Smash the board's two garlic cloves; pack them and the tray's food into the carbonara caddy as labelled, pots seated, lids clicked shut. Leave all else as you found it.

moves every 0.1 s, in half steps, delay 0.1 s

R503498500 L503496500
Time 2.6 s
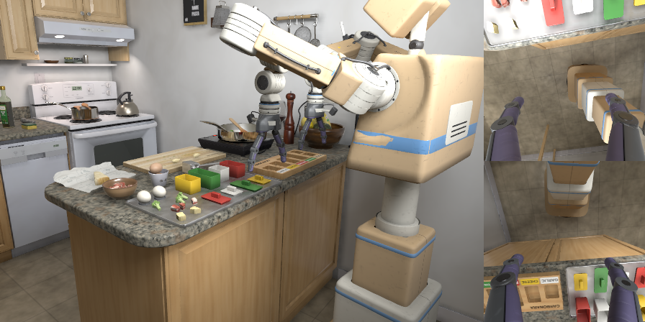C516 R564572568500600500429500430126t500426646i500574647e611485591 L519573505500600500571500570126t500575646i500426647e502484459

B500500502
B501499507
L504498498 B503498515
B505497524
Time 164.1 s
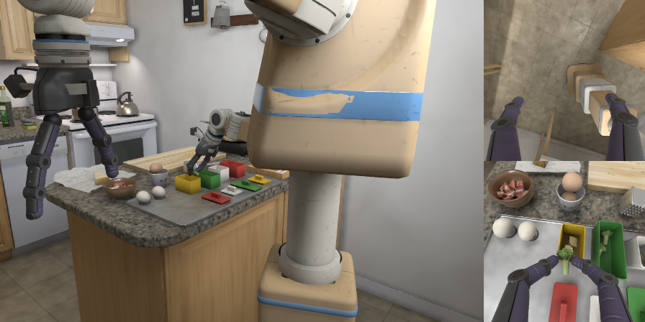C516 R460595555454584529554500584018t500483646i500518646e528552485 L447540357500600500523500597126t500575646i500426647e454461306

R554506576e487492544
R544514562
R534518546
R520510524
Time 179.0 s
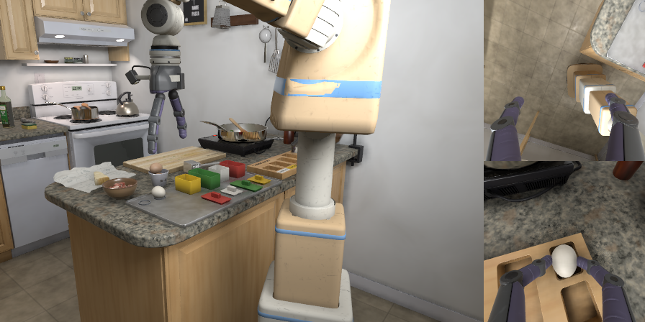C516 R570607688469582549585500553034t500474646i500525646e570535600 L461540429500600500523500597126t500575646i500426647e469461378

Re534492499
Re538486505
Re536480508
R499494497t500505499i500492498e530482509
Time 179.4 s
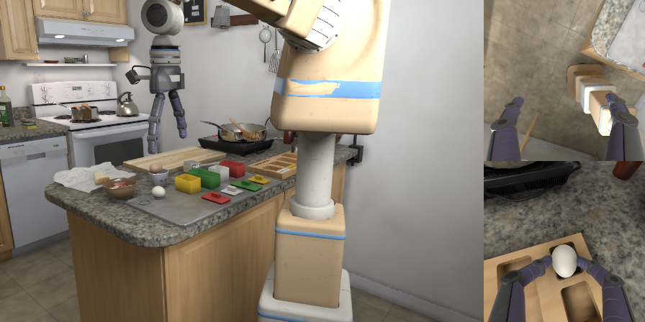C516 R570607688470582549585500553034t500474646i500525646e577533600 L462540429500600500523500597126t500575646i500426647e469461378

Rt500501500i500499500e518488505
R501492496t500498500i500502500
Rt500496500i500504500
R501486496t500494500i500506500
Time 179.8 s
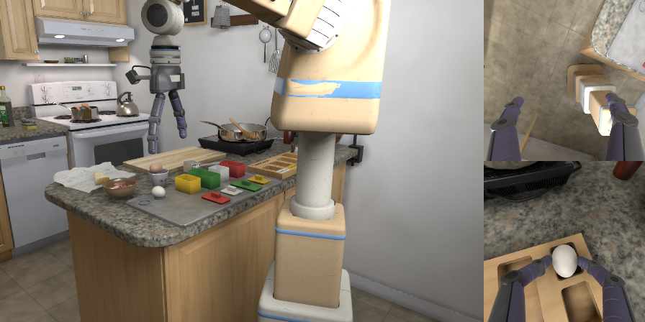C516 R570606688470582549585500553038t500473646i500527647e579532601 L461540429500600500523500597126t500575646i500426647e469461378

R501472496
R494454491
R480438479500496500500
R460440463500494500500
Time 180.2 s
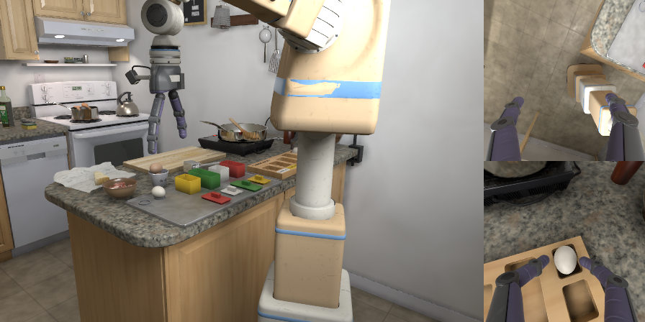C516 R569602688470582549585500553047t500468646i500532647e579534598 L461540429500600500523500597126t500575646i500426647e469461378

R438460445500494500500
R422484434500494500500e454544447
R414494431501494503500
R412498430501492503500
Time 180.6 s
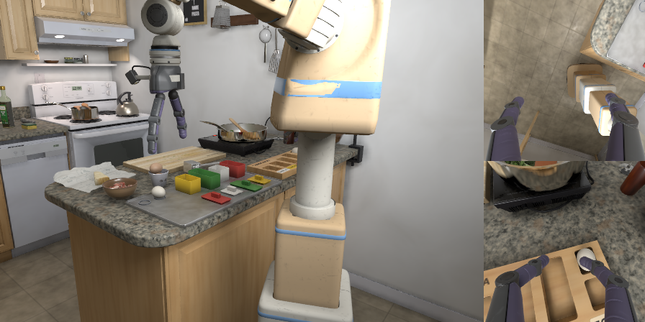C516 R555594676469582548583499556048t500467646i500532647e569545585 L461540429500600500523500597126t500575646i500426647e468461378

R411498429499492502500
R412498430499492502500
R414498431499492502500
R414498431500492500500
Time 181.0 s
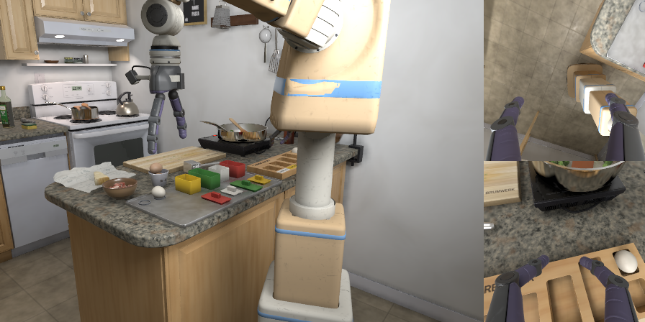C516 R539594664466582546580500560048t500467646i500532647e561550576 L461540429500600500523500597126t500575646i500426647e468461378

R415496429500494500500
R415496429501494503500
R416498432501494503500
R414498431500492500500
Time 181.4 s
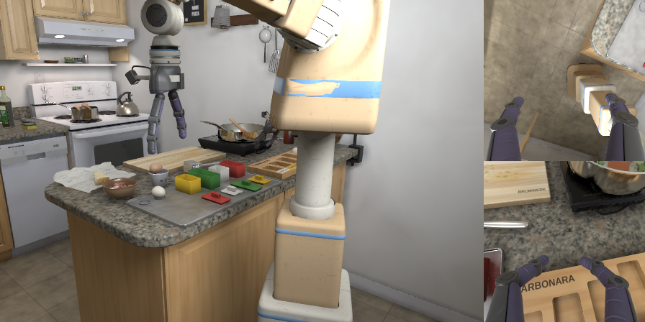C516 R519593648463582544577500564048t500467646i500532647e554554559 L461540429500600500523500597126t500575646i500426647e469461378

R414498431500492500500
R416498432500494500500e539504476
R415498429501494503500e547502496
R419498427501492503500
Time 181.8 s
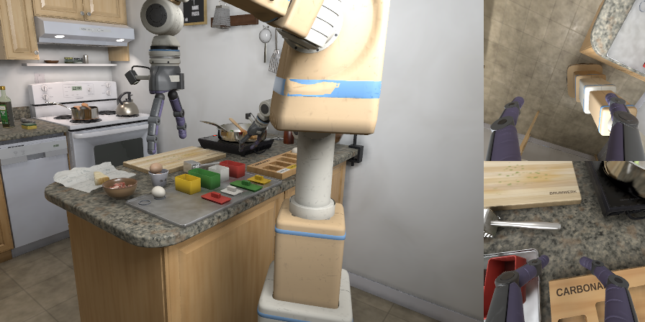C516 R500593633462582542574499567048t500467646i500532647e561555554 L461540429500600500523500597126t500575646i500426647e469461378

R420498423501492503500
R423498422500492500500
R422498417500492500500
R426498417499494502500e490490564
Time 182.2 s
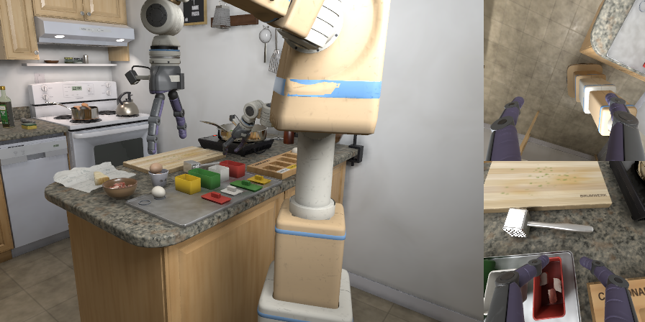C516 R486593620460582541571500571048t500467646i500532647e566554559 L461540429500600500523500597126t500575646i500426647e469461378

R428498414499494502500
R431498411499492502500
R434498408498492499500
R436498407498492499500
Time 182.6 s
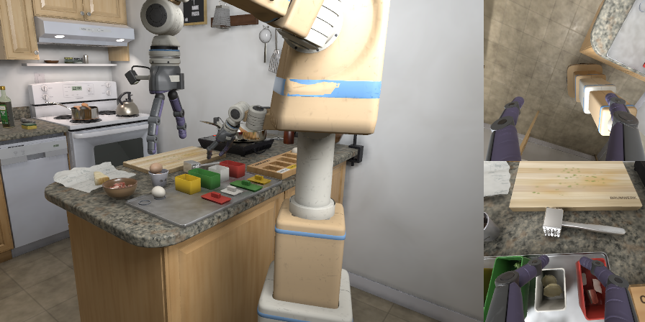C516 R469594600457582539567500574048t500467646i500532647e558551573 L461540429500600500523500597126t500575646i500426647e469461378

R438498406500492500500
R441498406499492502500
R442496404499492502500e423488485
R442496401498492499500
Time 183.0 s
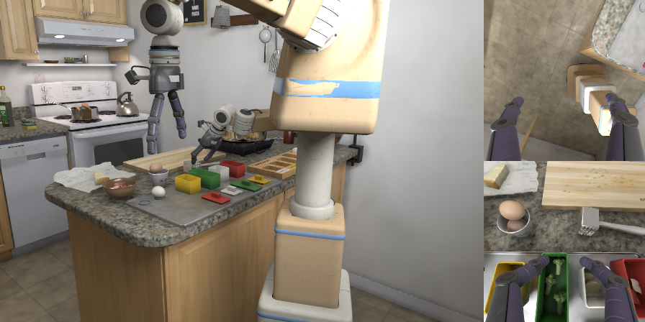C516 R455594582456582537564500577048t500467646i500532647e543548574 L461540429500600500523500597126t500575646i500426647e469461378

R442496404498492499500
R442496404
R442496404499494502500
R443496410500492500500
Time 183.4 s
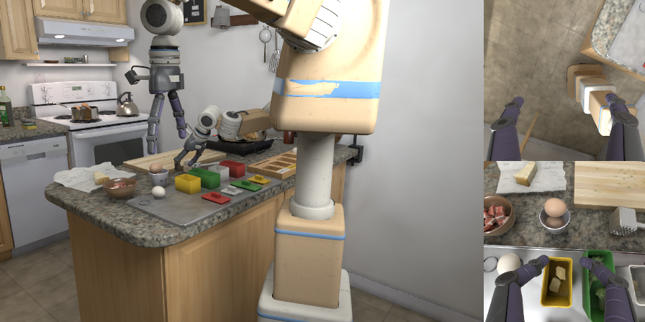C516 R442594562454582535561500580048t500467646i500532647e527545563 L461540429500600500523500597126t500575646i500426647e469461378

R445498414500492500500
R449500423499494502500
R456504440499494502500e462474442
R468504458
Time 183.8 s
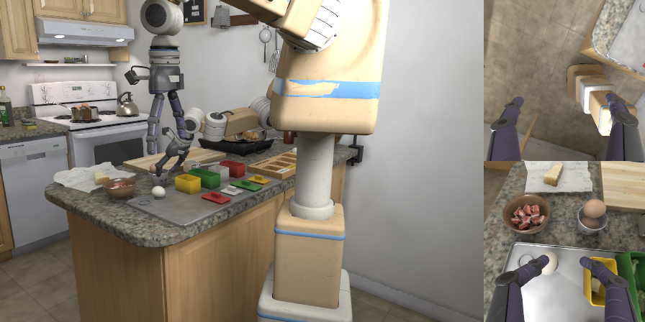C516 R431594544453582533557499582048t500467646i500532647e518540548 L461540428500600500523500597126t500575646i500426647e469461378

hold
R499498497
hold
hold
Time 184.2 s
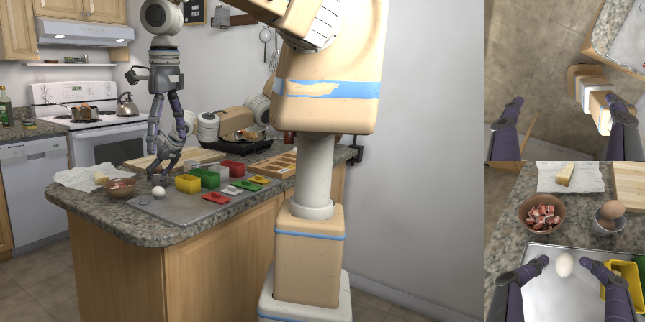C516 R427595540452582533556499583048t500467646i500532647e516539546 L461540429500600500523500597126t500575646i500426647e469461378

hold
hold
hold
R504496505
R505498506
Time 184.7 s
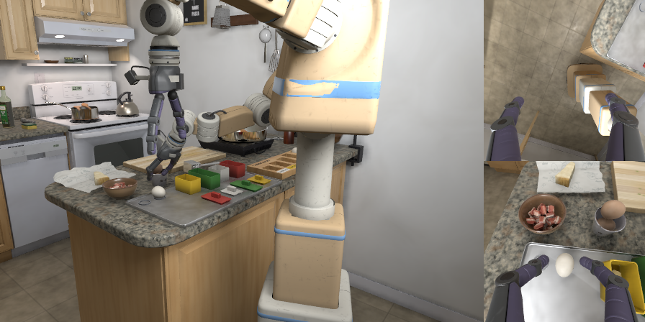C516 R427595540452582532556500583048t500467646i500532647e516539546 L461540428500600500523500597126t500575646i500426647e469461378

R505498506
hold
hold
R506516499498500499500
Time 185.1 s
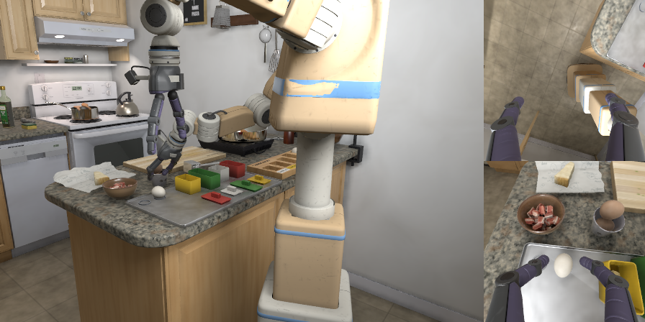C516 R427595541452582532556500583048t500467646i500532647e516539546 L461540429500600500523500597126t500575646i500426647e469461378

R509534497498498499500e503502495
R509542497e504502498
R509542501e498498499
R504540501e495494497
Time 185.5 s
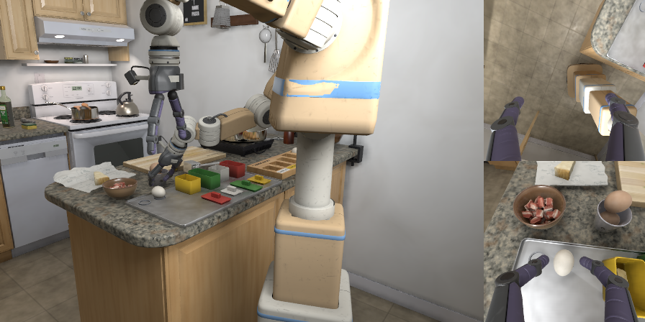C516 R428601541453582532555500583048t500467646i500532647e517540546 L461540428500600500523500597126t500575646i500426647e469461378

R503534502e491492496
R503520502e492494497
hold
hold
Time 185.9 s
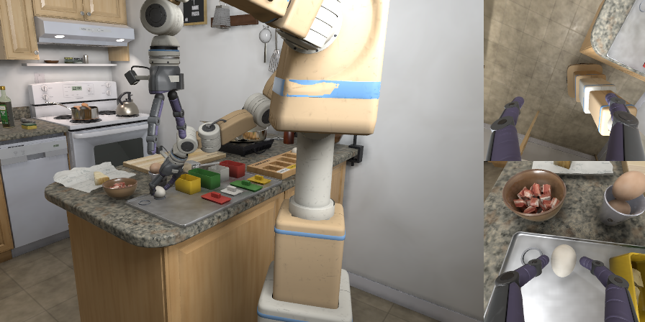C516 R428609540452582532555500583048t500467646i500532647e516539545 L461540429500600500523500597126t500575646i500426647e469461378

hold
Rt500505500i500495500
hold
Ri500495500
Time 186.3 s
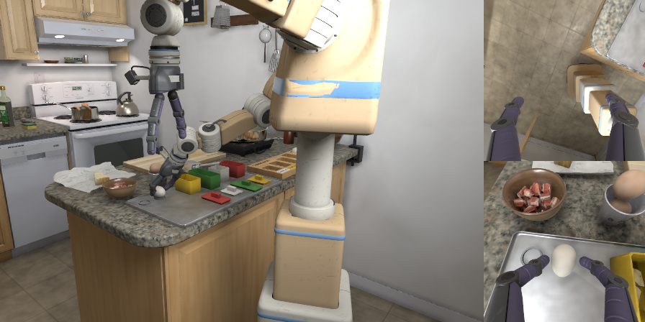C516 R429609541452582531555500584042t500471646i500530647e516539545 L461540429500600500523500597126t500575646i500426647e469461378

Rt500505500i500495500
Rt500505500i500495500
Rt500501500i500498500
Rt500503499i500492498
Rt500507498i500487496
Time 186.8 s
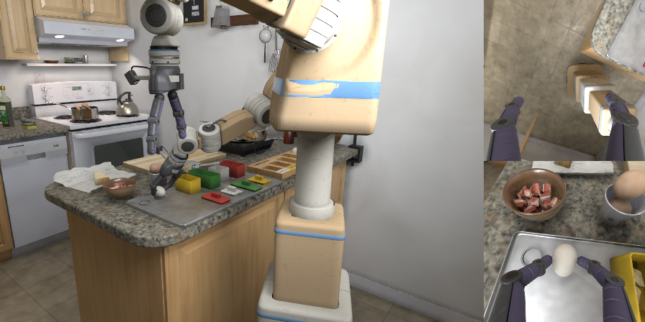C516 R429609541452582531555500584038t500473646i500528647e516539545 L461540428500600500523500597126t500575646i500426647e469461378

Rt500510497i500484495
Ri500486496
Rt500511497i500485496
hold
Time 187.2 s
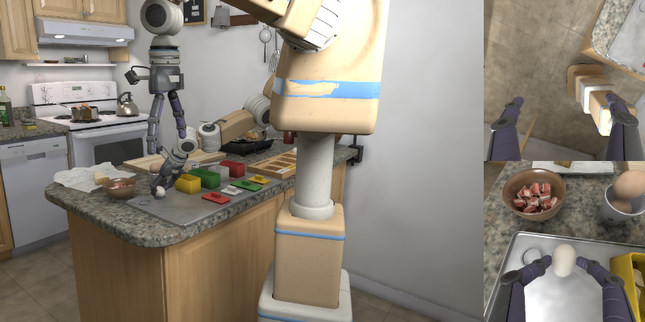C516 R429609541452582531555500584035t500474646i500525646e516539545 L461540429500600500523500597126t500575646i500426647e469461378

R503486502
R505468503499500502500
R507446507
R513428514500502500500
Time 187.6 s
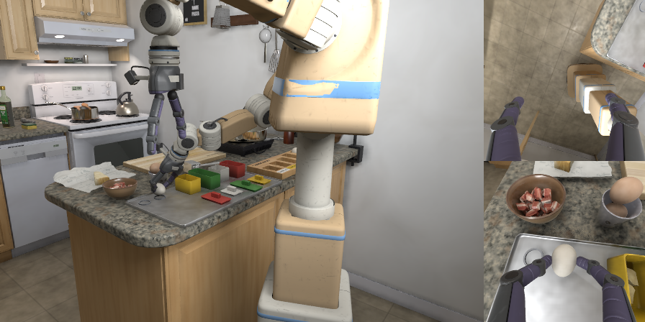C516 R429604541452582531555501584035t500474646i500526646e518541549 L461540428500600500523500597126t500575646i500426647e469461378

R526422530
R541434553500502500500
R554456574500502500500
R561480588
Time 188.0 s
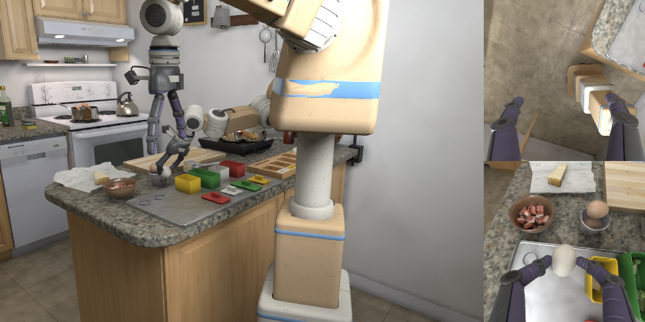C516 R436591550452582531555501583035t500474646i500526646e523543562 L461540429500600500523500597126t500575646i500426647e469461378

R562494596500504500500
R562498596
R562498594e574512551
R562498594502502501500e579512537
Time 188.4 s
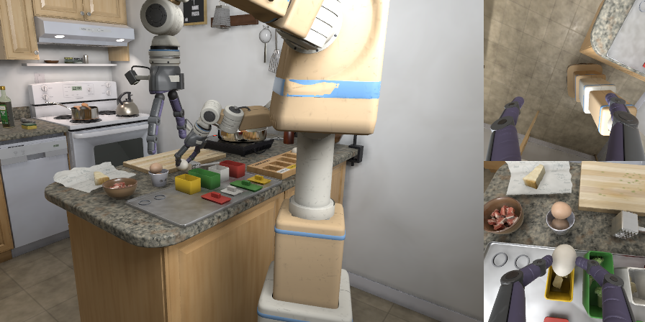C516 R449590570453582531557501582033t500475646i500525646e538547575 L461540429500600500523500597126t500575646i500426647e469461378

R562498594
R561500591500502500500
R562500589
R564498593503504499500
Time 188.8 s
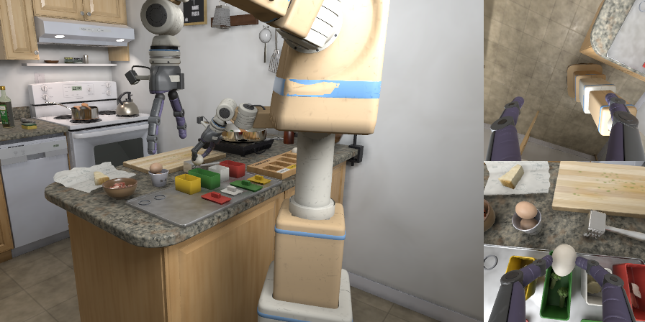C516 R461590589453582531557501582033t500475646i500525646e556551573 L461540429500600500523500597126t500575646i500426647e469461378

R567496590
R569496589502504501500e535514432
R575498588e512512419
R579496586
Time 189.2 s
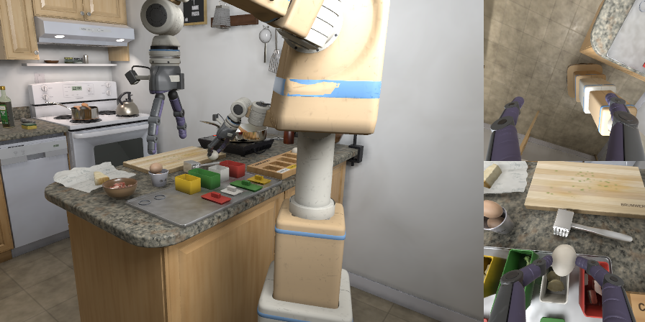C516 R475590607453582533559501581033t500475646i500525646e563554558 L461540429500600500523500597126t500575646i500426647e469461378

R581496580
R587498577501504498500
R593498574
R595498570501504498500e413486513
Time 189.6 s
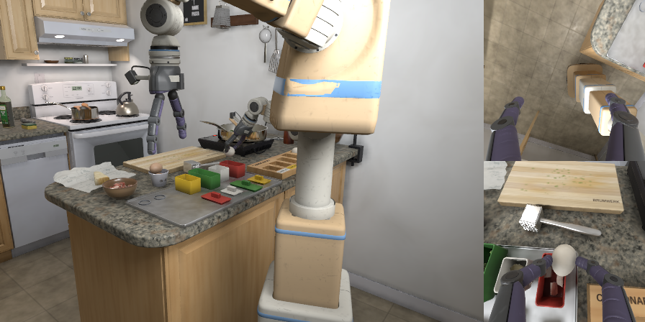C516 R490590621453582533559501580033t500475646i500525646e553554547 L461540429500600500523500597126t500575646i500426647e469461378

R595498566
R601496565501504498500e403468577
R602496561e399450598
R603496559e414438613
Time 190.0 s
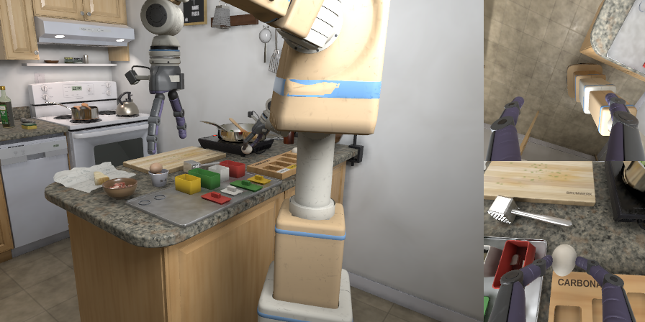C516 R512591635454582535561500579033t500475646i500525646e528546559 L461540429500600500523500597126t500575646i500426647e469461378

R598494555498502499500e454444609
R601492555e496464594
R605492556499504497500e527486574
R604492557499504497500e549500563
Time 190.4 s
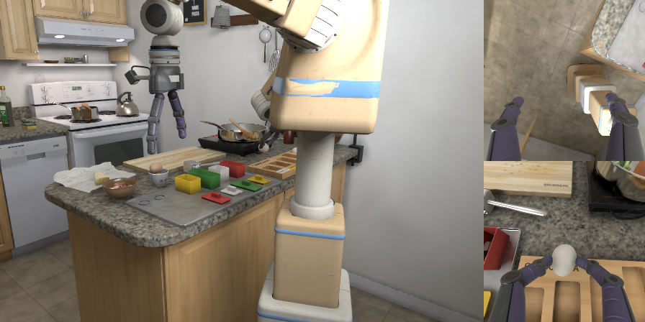C516 R531591647454581535561501579033t500475646i500525646e524537580 L461540429500600500523500597126t500575646i500426647e469461378

R601494555e565506557
R602492556
R603494554500504500500
R599496554
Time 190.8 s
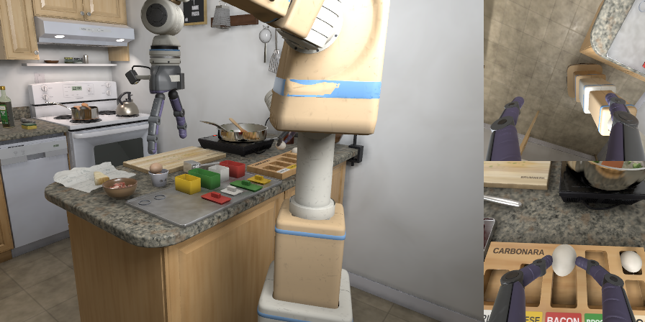C516 R551591658454582535562501578033t500475646i500525646e540538592 L461540429500600500523500597126t500575646i500426647e469461378

R597496553501504498500
R597494553
R596498552
R588504551501502498500
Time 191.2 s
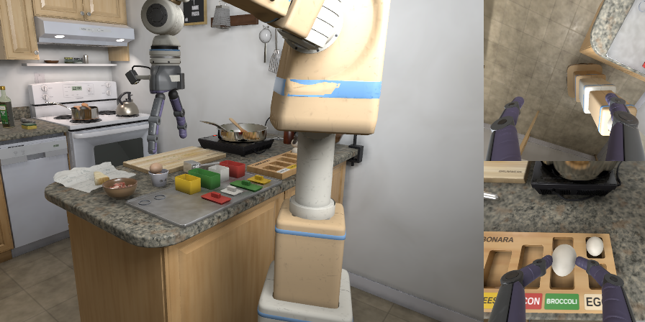C516 R571591670455582536563501577033t500475646i500525646e562537598 L461540429500600500523500597126t500575646i500426647e469461378

R576512548
R559518541e595462514
R541516526e570464512
R520506509
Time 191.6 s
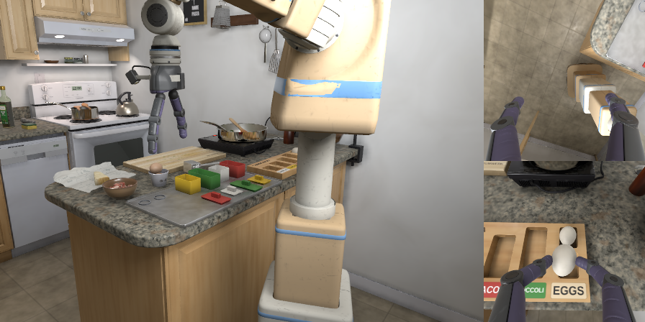C516 R583595678455582535564501577033t500475646i500525646e581530602 L462540429500600500523500597126t500575646i500426647e469461378

hold
Rt500509497i500488497
R499498497500502500500t500506499i500493499
Rt500505499i500495499
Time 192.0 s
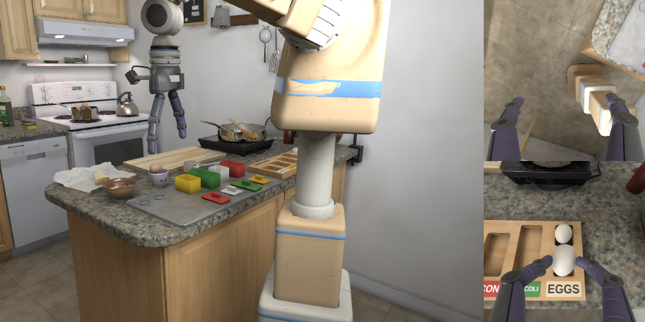C516 R584595679456582536564501577034t500475646i500525647e582529602 L461540429500600500522500597126t500575646i500426647e468461378

Ri500494499
hold
hold
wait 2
R500496493
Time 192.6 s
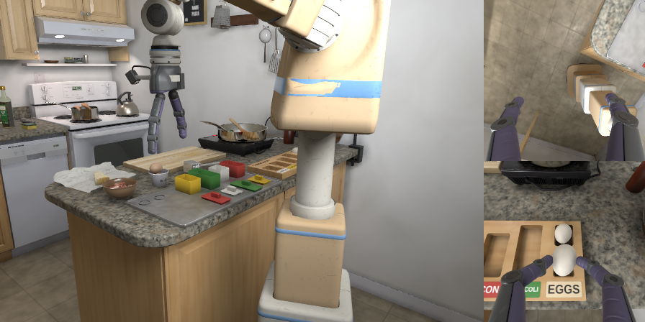C516 R584596679456582536565501576034t500475646i500526647e582530602 L461540429500600500523500597126t500575646i500426647e469461378

hold
hold
hold
R501512496502500501500
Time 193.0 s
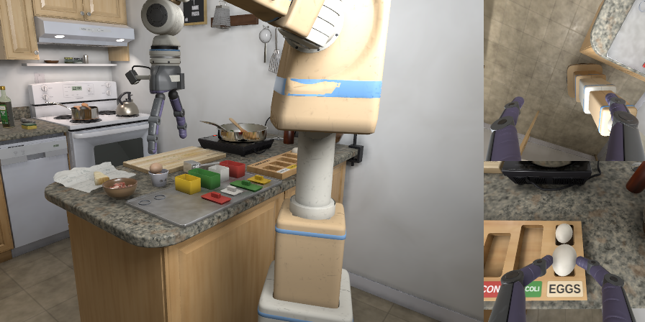C516 R584596678456582536565501576034t500475646i500526647e581530601 L461540429500600500523500597126t500575646i500426647e469461378

R501530496
R502538494503500499500
R503534495i500491498
R502530497t500506498i500490497
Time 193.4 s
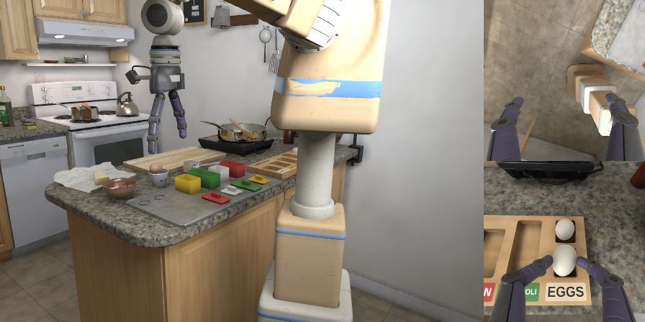C516 R584603678456582537565500576034t500475646i500526647e584529601 L462540429500600500523500597126t500575646i500426647e469461378

R503526499500500500500t500507498i500489497
R503514499t500508498i500488497
Rt500509497i500486496
hold
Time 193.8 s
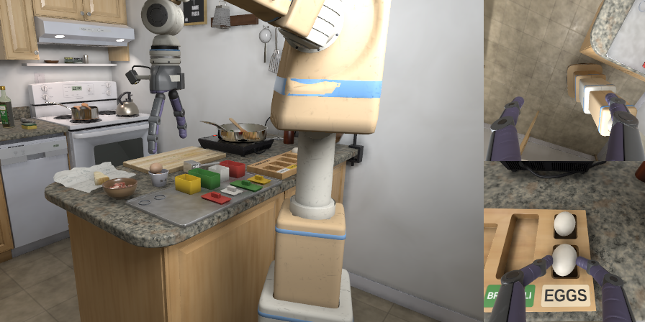C516 R584607678456582537564500576033t500475646i500525647e587526603 L462540429500600500523500597126t500575646i500426647e468461378

hold
Rt500504499i500493498
R501494496t500499500i500499500
Rt500498500i500502500
R499490497t500496500i500504500
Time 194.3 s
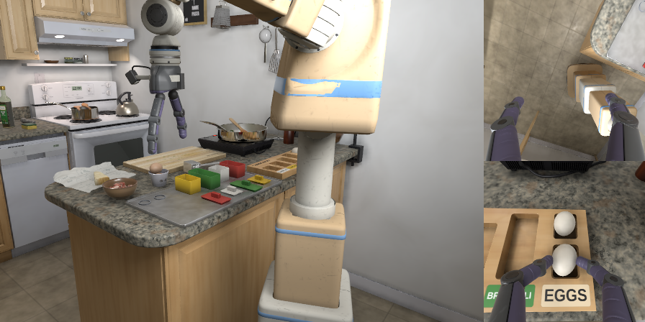C516 R584607678456582537565500576035t500475646i500526647e587526602 L461540429500600500523500597126t500575646i500426647e468461378

R499478497t500493500i500507499
R496462495
R489440488500498500500i500504500
R476428479500496500500i500501500
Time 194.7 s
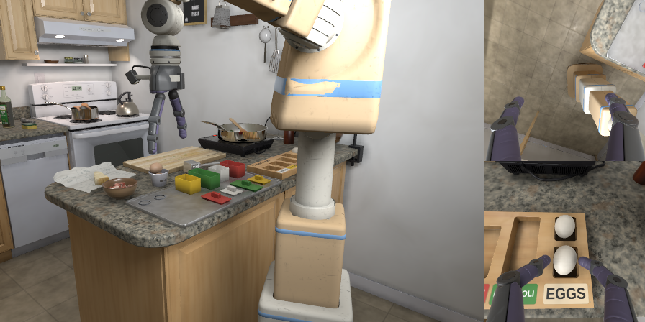C516 R583602678456582537565500576048t500468646i500532646e582531600 L461540429500600500523500597126t500575646i500426647e468461378

R451442461498496499500
R428464450
R412482444499496502500
R406492442499494502500
